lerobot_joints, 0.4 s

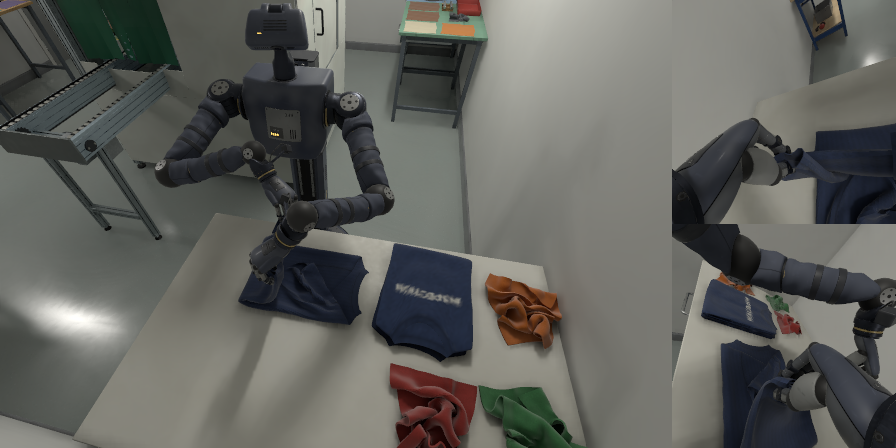R joints 69 18 -73 123 44 -74 45, 409 110 1024, 12 17 -98, 58 79 21, 2, tips 14 36 126, 22 53 126, 3 52 126, -13 49 122, -28 49 110. L joints 64 28 -43 83 71 -82 -17, 620 109 1024, 1 -1 -100, -54 84 -1, 0, tips 17 -38 126, 23 -53 126, 9 -54 128, -13 -47 122, -28 -48 109. Torso joints 702. Base. Camera 1049 395 1767, -64 -15 -75, -22 98 -1
{"right_j1.pos": 69.0, "right_j2.pos": 17.9, "right_j3.pos": -72.7, "right_j4.pos": 123.3, "right_j5.pos": 43.8, "right_j6.pos": -73.9, "right_j7.pos": 45.4, "right_grip.pos": 2, "right_thumb_x.pos": 13.9, "right_thumb_y.pos": 36.2, "right_thumb_z.pos": 125.6, "right_index_x.pos": 21.7, "right_index_y.pos": 53.3, "right_index_z.pos": 126.4, "right_middle_x.pos": 2.9, "right_middle_y.pos": 52.5, "right_middle_z.pos": 126.4, "right_ring_x.pos": -12.9, "right_ring_y.pos": 49.5, "right_ring_z.pos": 122.0, "right_little_x.pos": -27.6, "right_little_y.pos": 49.1, "right_little_z.pos": 109.7, "left_j1.pos": 63.8, "left_j2.pos": 27.7, "left_j3.pos": -43.5, "left_j4.pos": 83.5, "left_j5.pos": 71.0, "left_j6.pos": -81.5, "left_j7.pos": -16.9, "left_grip.pos": 0, "left_thumb_x.pos": 16.9, "left_thumb_y.pos": -38.4, "left_thumb_z.pos": 125.6, "left_index_x.pos": 23.1, "left_index_y.pos": -53.1, "left_index_z.pos": 126.4, "left_middle_x.pos": 9.4, "left_middle_y.pos": -53.7, "left_middle_z.pos": 127.8, "left_ring_x.pos": -12.8, "left_ring_y.pos": -47.4, "left_ring_z.pos": 121.9, "left_little_x.pos": -28.0, "left_little_y.pos": -48.5, "left_little_z.pos": 109.3, "t1.pos": 702.1, "forward.pos": 0.0, "left.pos": 0.0, "turn_left.pos": 0.0}

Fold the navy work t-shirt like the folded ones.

{"right_j1.pos": 68.7, "right_j2.pos": 8.1, "right_j3.pos": -77.0, "right_j4.pos": 115.5, "right_j5.pos": 39.0, "right_j6.pos": -76.7, "right_j7.pos": 49.7, "right_grip.pos": 0, "right_thumb_x.pos": 19.7, "right_thumb_y.pos": 75.6, "right_thumb_z.pos": 105.8, "right_index_x.pos": 18.9, "right_index_y.pos": 31.4, "right_index_z.pos": 116.3, "right_middle_x.pos": 4.7, "right_middle_y.pos": 40.6, "right_middle_z.pos": 119.9, "right_ring_x.pos": -11.6, "right_ring_y.pos": 43.4, "right_ring_z.pos": 119.2, "right_little_x.pos": -28.0, "right_little_y.pos": 49.9, "right_little_z.pos": 109.6, "left_j1.pos": 56.5, "left_j2.pos": 34.8, "left_j3.pos": -38.9, "left_j4.pos": 86.9, "left_j5.pos": 73.6, "left_j6.pos": -75.9, "left_j7.pos": -21.2, "left_grip.pos": 0, "left_thumb_x.pos": 20.1, "left_thumb_y.pos": -76.5, "left_thumb_z.pos": 106.2, "left_index_x.pos": 18.6, "left_index_y.pos": -31.4, "left_index_z.pos": 116.2, "left_middle_x.pos": 5.4, "left_middle_y.pos": -39.3, "left_middle_z.pos": 120.1, "left_ring_x.pos": -12.8, "left_ring_y.pos": -47.2, "left_ring_z.pos": 121.8, "left_little_x.pos": -27.9, "left_little_y.pos": -48.4, "left_little_z.pos": 109.3, "t1.pos": 702.6, "forward.pos": 0.0, "left.pos": 0.0, "turn_left.pos": 0.0}
